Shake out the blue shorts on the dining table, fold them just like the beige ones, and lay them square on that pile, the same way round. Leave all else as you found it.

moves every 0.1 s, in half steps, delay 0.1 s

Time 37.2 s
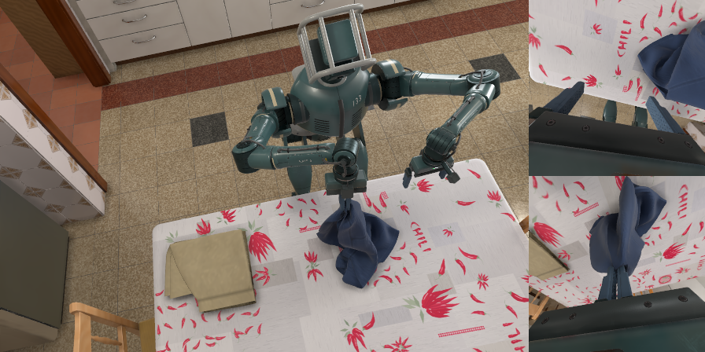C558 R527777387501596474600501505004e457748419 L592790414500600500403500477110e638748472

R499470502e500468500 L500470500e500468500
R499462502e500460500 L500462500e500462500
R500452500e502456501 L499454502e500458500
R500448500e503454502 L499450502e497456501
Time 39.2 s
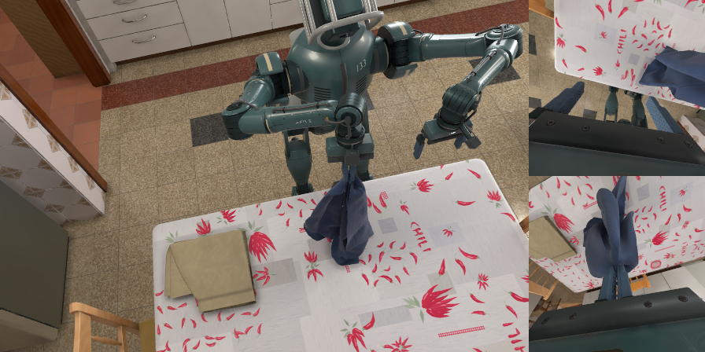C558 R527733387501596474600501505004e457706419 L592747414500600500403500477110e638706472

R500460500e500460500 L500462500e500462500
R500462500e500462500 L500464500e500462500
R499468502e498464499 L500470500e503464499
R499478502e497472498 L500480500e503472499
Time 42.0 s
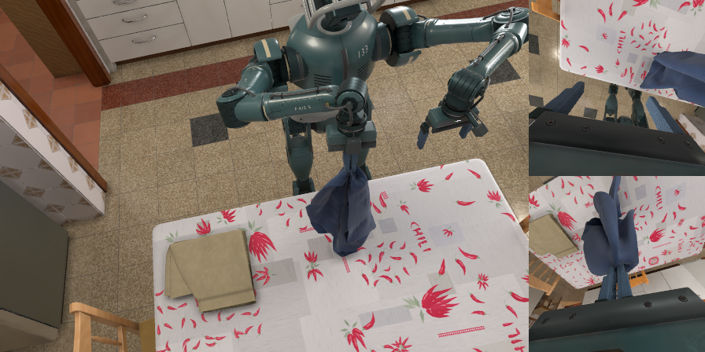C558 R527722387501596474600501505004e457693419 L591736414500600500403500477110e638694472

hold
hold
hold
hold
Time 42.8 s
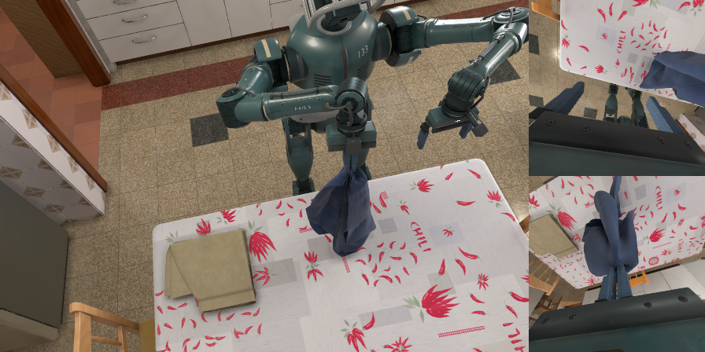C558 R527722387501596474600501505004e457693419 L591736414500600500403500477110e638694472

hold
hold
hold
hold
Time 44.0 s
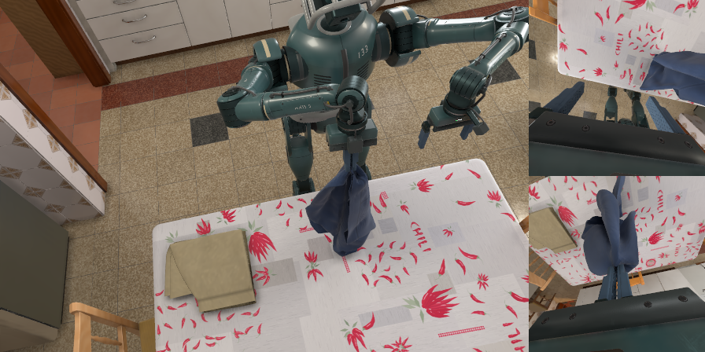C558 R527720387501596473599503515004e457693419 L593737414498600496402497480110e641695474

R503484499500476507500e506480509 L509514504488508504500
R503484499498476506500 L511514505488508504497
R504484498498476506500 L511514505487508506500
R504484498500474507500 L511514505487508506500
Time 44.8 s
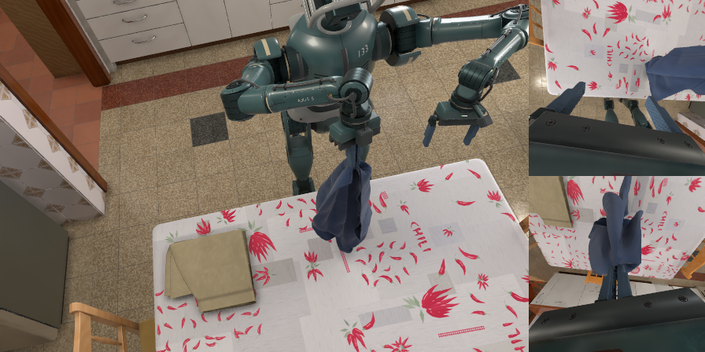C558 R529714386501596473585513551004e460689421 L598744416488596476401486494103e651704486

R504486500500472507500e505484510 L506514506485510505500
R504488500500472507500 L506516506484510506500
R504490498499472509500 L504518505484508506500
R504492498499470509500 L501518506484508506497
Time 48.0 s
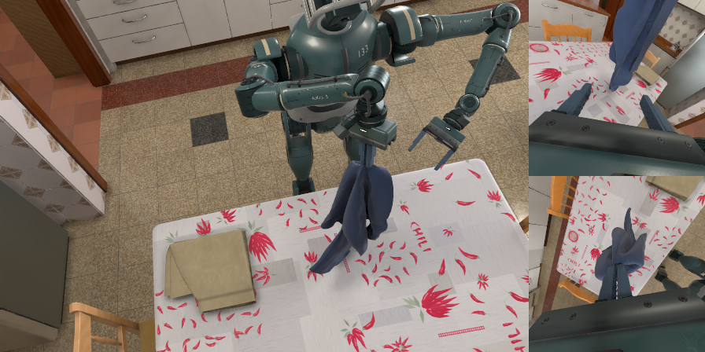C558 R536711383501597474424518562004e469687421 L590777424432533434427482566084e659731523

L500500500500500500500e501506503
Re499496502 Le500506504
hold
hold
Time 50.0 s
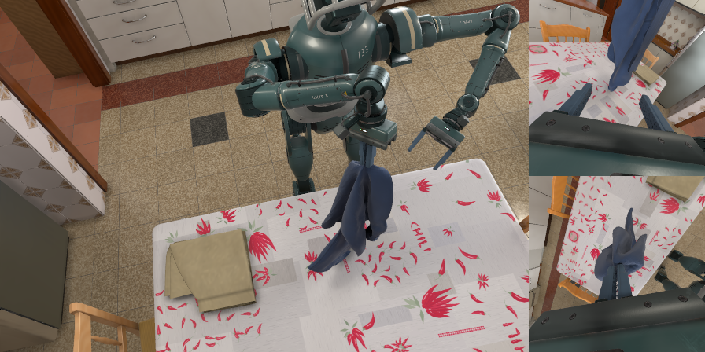C558 R536710383501596474424518562004e470687422 L590777424432533435428483567084e659732523

L498498499e499500497
R500500500499496502500 L498500499497502501500
R501500498500486504500e498500499 L494506501491506503500e485590531
R503498499500476507500 L492512502487508506497e456670557
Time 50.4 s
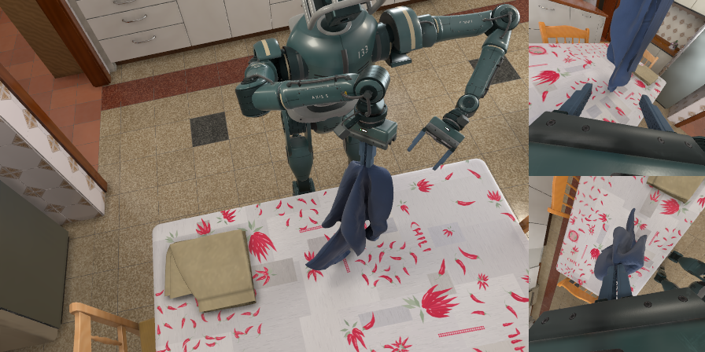C558 R536711383501596473422517560004e470687422 L589776424431532435429483568084e659732523

R504498498500472507500 L499520502483506508500e442696567
R504500498500472507500 L521528501479500510500e429708585
R504500500499472509500 L544536502479494510500e417704599
R504498500497474508500 L564542503477488509500e409690608
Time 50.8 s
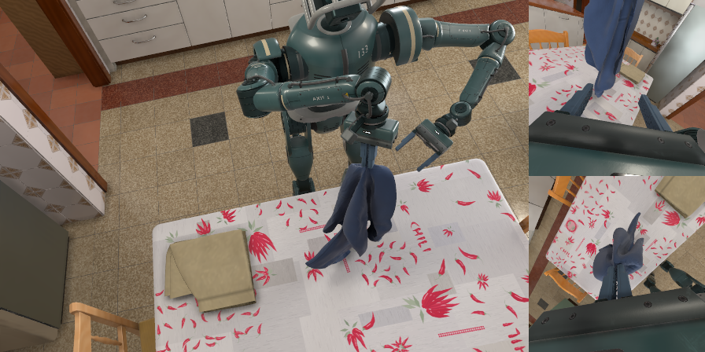C558 R537711383501597474410512543004e470687421 L577775424420524445441486580081e658743518

R504498500498474506500 L575552505480484509500e408664605
R503498499500474507500 L569552507482486505496
R503498499500476507500 L541540507485494505500
R504498500498476506500 L501516503487504506497
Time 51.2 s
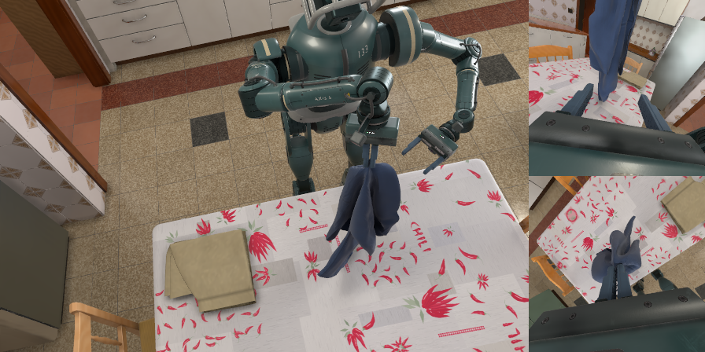C558 R537711382501597474403507524004e471688421 L586783425422513439438492578077e646770531

R504498498498476506500 L488506497487508506500
R502498497498476506500e503496502 L489508498488508504500
R503498499498476506500e500488507 L490508501488508504500
R502498501498478506500e499484509 L492506502488508504500
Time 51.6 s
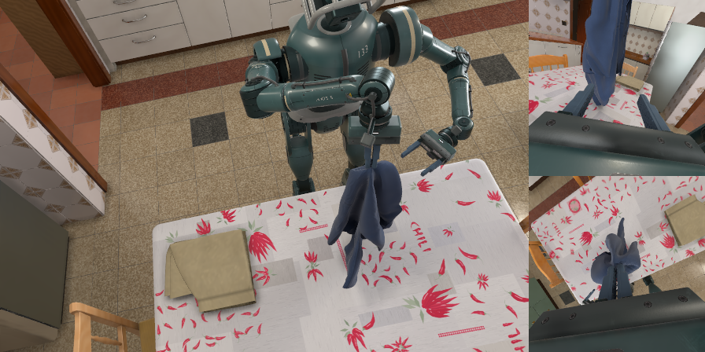C558 R538711382501597474400503506004e472688421 L584785425418504443443497582077e639779531

L496504500
hold
L500500500
hold
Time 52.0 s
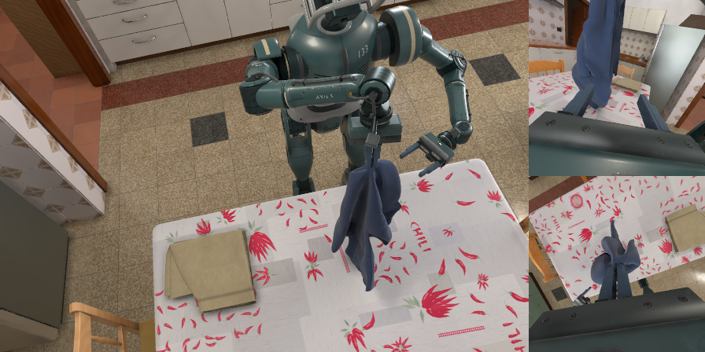C558 R538711382501596474400501499004e472686422 L583786425416500446446500584077e636782530

hold
hold
hold
hold
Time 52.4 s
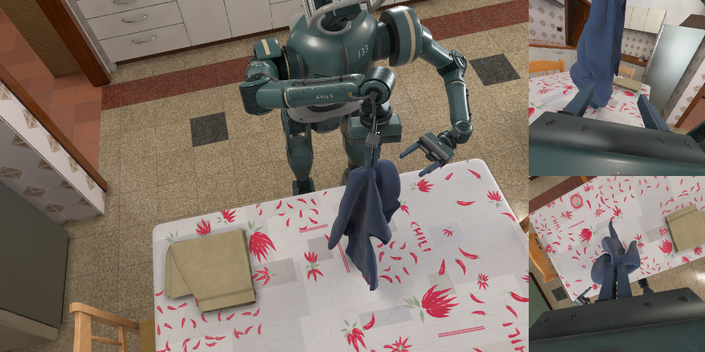C558 R538711382501596474400501499004e472686422 L583786425416500446446500584077e636782530

hold
hold
hold
hold
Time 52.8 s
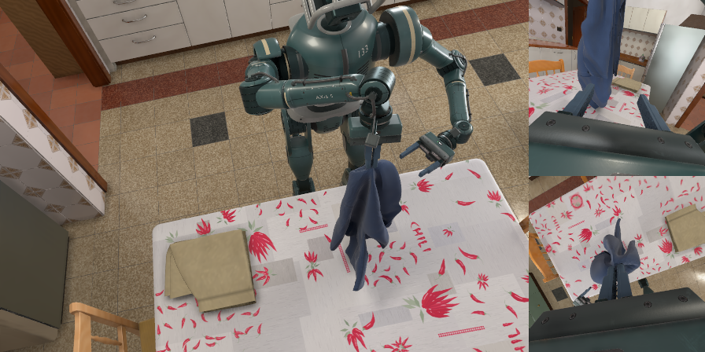C558 R538711382501596474400501499004e472686422 L583786425416500446446500584077e636782530

hold
hold
hold
hold
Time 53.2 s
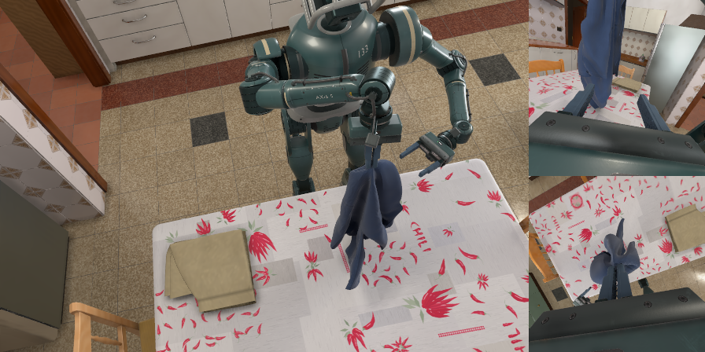C558 R538711382501596474400501499004e472686422 L583786425416500446446500584077e636782530

hold
hold
hold
hold
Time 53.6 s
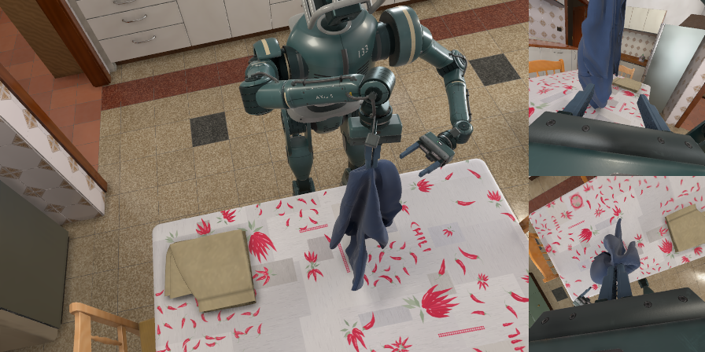C558 R538711382501596474400501499004e472686422 L583786425416500446446500584077e636782530

hold
hold
hold
hold
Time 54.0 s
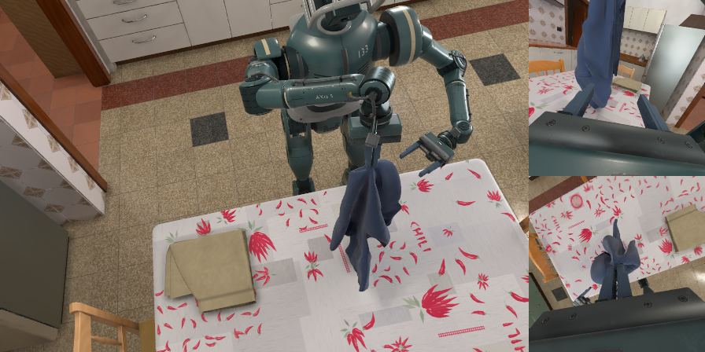C558 R538711382501596474400501499004e472686422 L583786425416500446446500584077e636782530

hold
hold
hold
hold
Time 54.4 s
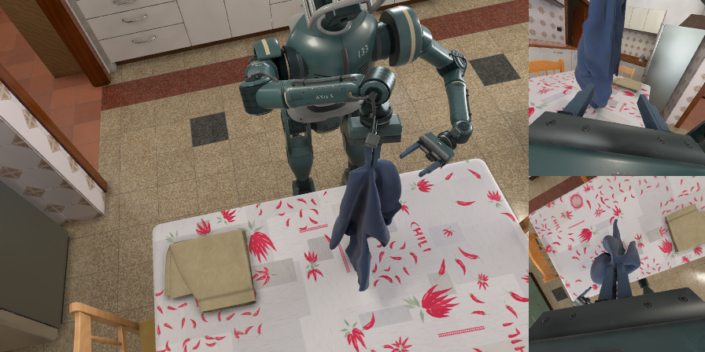C558 R538711382501596474400501499004e472686422 L583786425416500446446500584077e636782530

hold
hold
hold
hold
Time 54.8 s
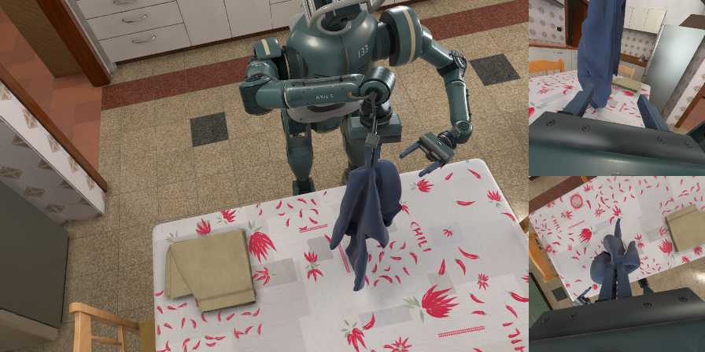C558 R538711382501596474400501499004e472686422 L583786425416500446446500584077e636782530

hold
hold
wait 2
L480506494500498500493
L458510487500496500486
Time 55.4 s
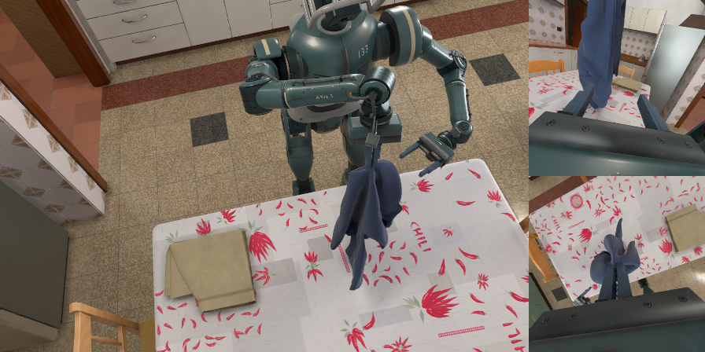C558 R538711382501596474400501499004e472686422 L583786425416500446446500584077e636782530

L443514482499494502500
L431516477499492502487
L422518469500490500500e476526470
L415516462500490500488e477526459
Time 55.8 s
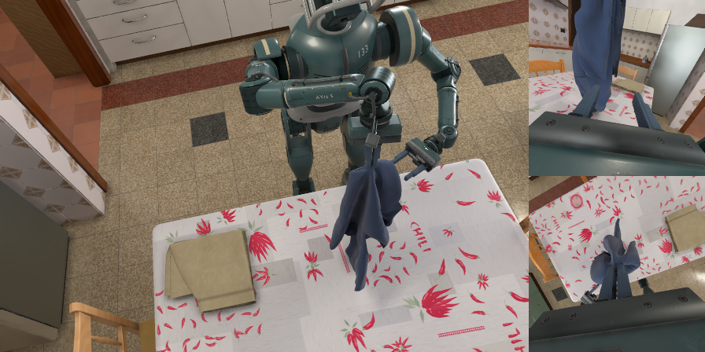C558 R538711382501596474400501499004e472686422 L571789421419500442442500581054e631788527

L413512458500490500500e473528449
L414508456500490500500e474524440
L424504456
L435502453
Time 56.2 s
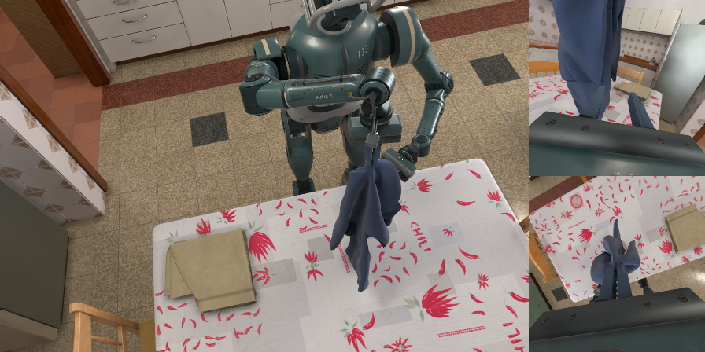C558 R538711382501596474400501499004e472686422 L551792412423500436436500577042e625794516

L450500456
L461500461
L472502470
L480500475
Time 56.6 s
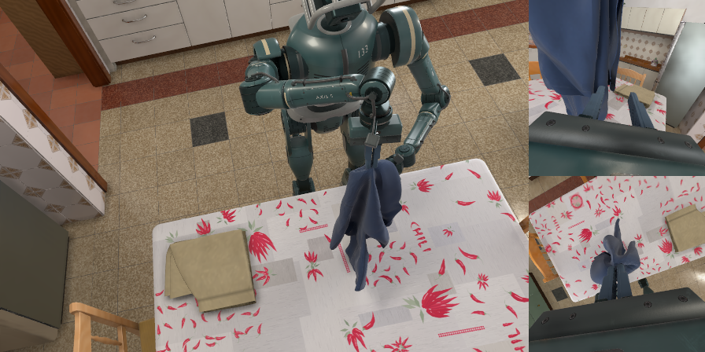C558 R538711382501596474400501499004e472686422 L539792402423500436436500577042e620796502

L490500486
hold
hold
hold
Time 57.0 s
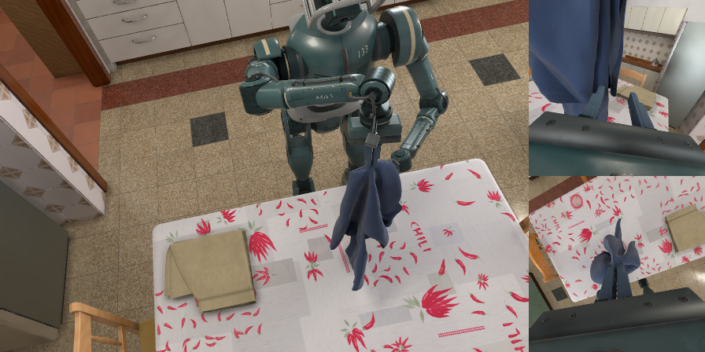C558 R538711382501596474400501499004e472686422 L536792399423500436436500577042e618796498

hold
hold
hold
hold
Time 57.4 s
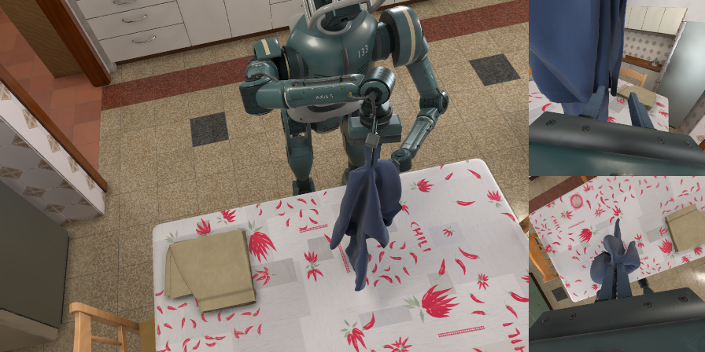C558 R538711382501596474400501499004e472686422 L536792399423500436436500577042e618796498

hold
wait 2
L492502495
L484502487
L475500479
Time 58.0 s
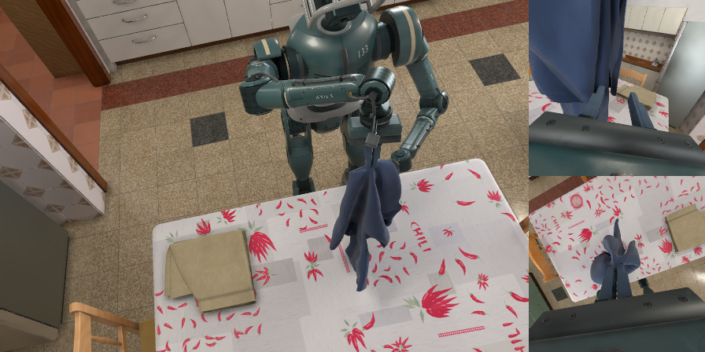C558 R538711382501596474400501499004e472686422 L535793398423500436436500577042e617796498

L469500475499498502500
L468502472e479500465
L470500473e482496465
L474500478e481498474
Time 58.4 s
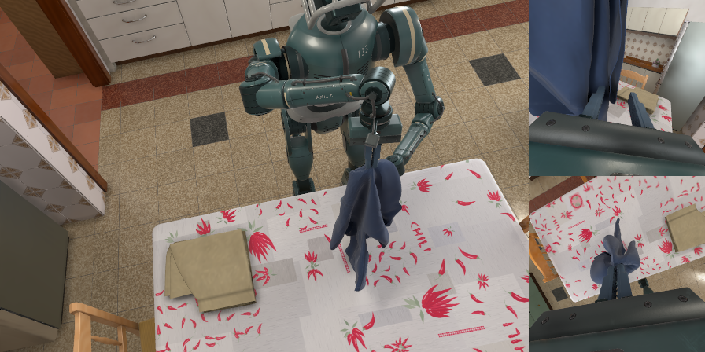C558 R538711382501596474400501499004e472686422 L529793393424499435435500576042e613797492

L481502485e485500483
L491502492e492500490
Le499500497
L500500500
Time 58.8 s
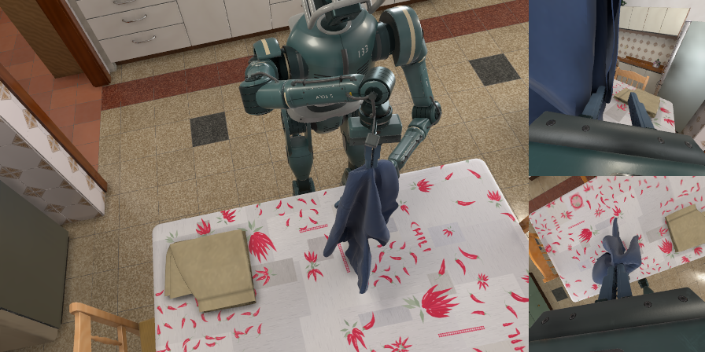C558 R538711382501596474400501499004e472686422 L525793390424499435435500576042e609797487

hold
hold
hold
hold
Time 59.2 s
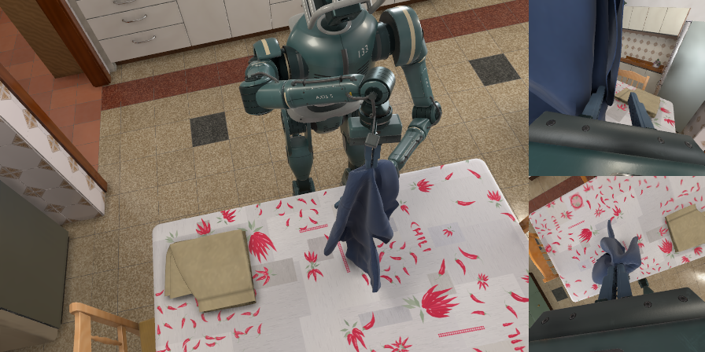C558 R538711382501596474400501499004e472686422 L525793389424500435435500576042e610797487

hold
hold
hold
hold
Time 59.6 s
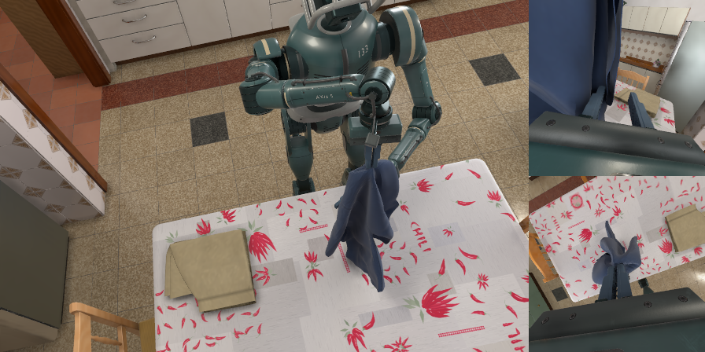C558 R538711382501596474400501499004e472686422 L525793389424500435435500576042e610797487

hold
hold
hold
hold
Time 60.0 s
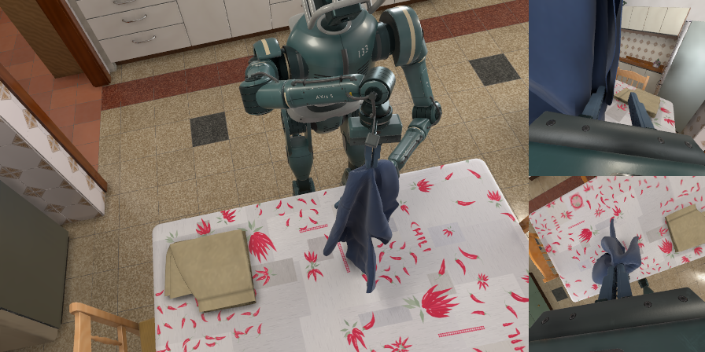C558 R538711382501596474400501499004e472686422 L525793389424500435435500576042e610797487

hold
hold
hold
hold
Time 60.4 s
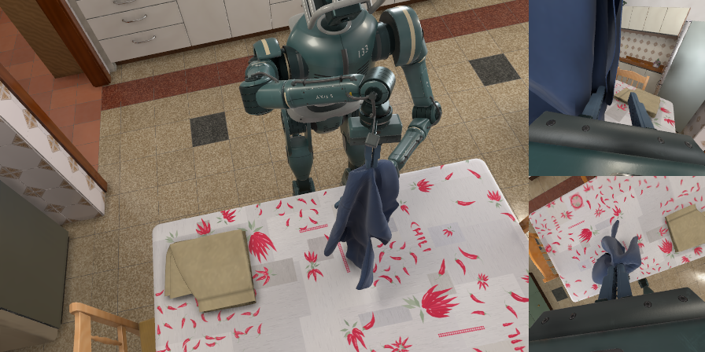C558 R538711382501596474400501499004e472686422 L525793389424500435435500576042e610797487

hold
hold
hold
hold
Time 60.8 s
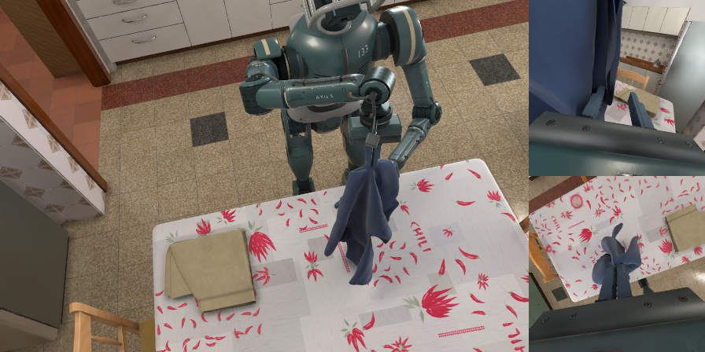C558 R538711382501596474400501499004e472686422 L525793389424500435435500576042e610797487

hold
hold
hold
hold
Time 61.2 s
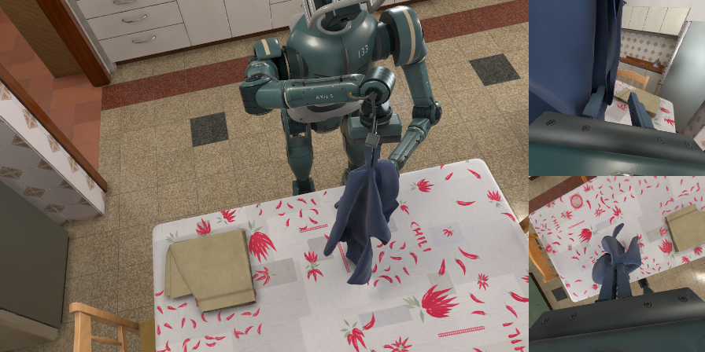C558 R538711382501596474400501499004e472686422 L525793389424500435435500576042e610797487

hold
hold
hold
hold
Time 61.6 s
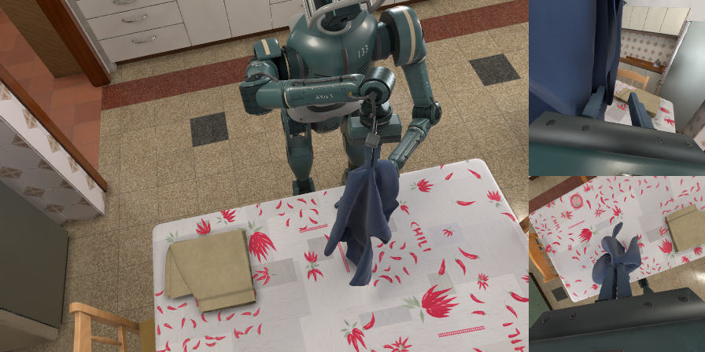C558 R538711382501596474400501499004e472686422 L525793389424500435435500576042e610797487

hold
hold
hold
hold
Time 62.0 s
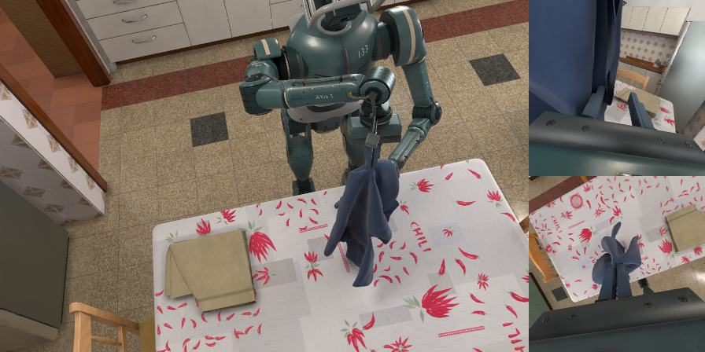C558 R538711382501596474400501499004e472686422 L525793389424500435435500576042e610797487

hold
hold
hold
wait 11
L499500497500500500490
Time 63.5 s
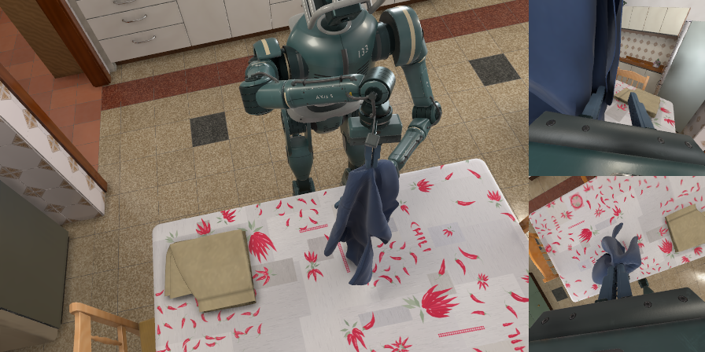C558 R538711382501596474400501499004e472686422 L525793389424500435435500576042e610797487

L499500494500500500482
L499498494
L497498493500500500490
L496500495
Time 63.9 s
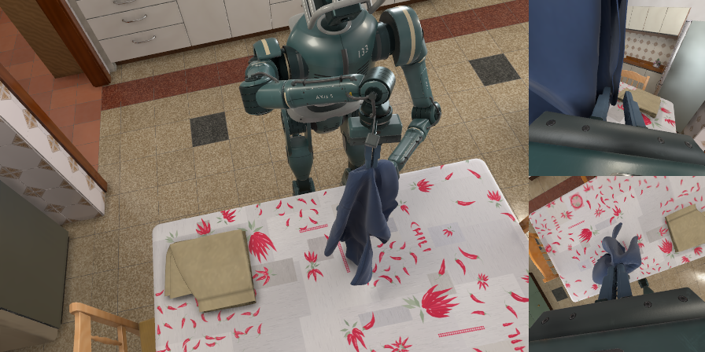C558 R538711382501596474400501499004e472686422 L524793389424500435435500576024e609797487

L495500497
hold
hold
hold
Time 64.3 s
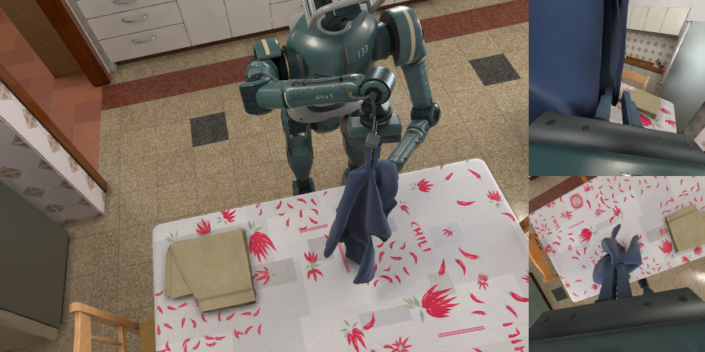C558 R538711382501596474400501499004e472686422 L524793388424500435435500576018e608797486

L500500500500500500494
hold
hold
hold
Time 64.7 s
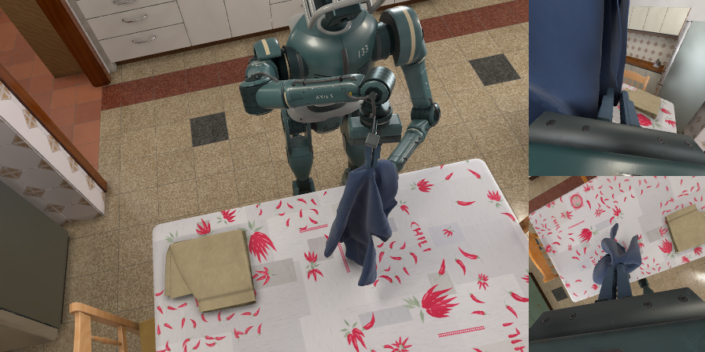C558 R538711382501596474400501499004e472686422 L524793388424500435435500576012e608797486

L500500500500500500494
L500500500500500500494
hold
hold
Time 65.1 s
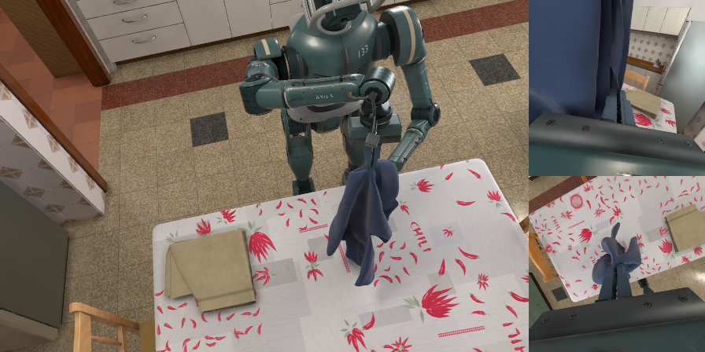C558 R538711382501596474400501499004e472686422 L524793388424500435435500576003e608797486

hold
hold
hold
hold
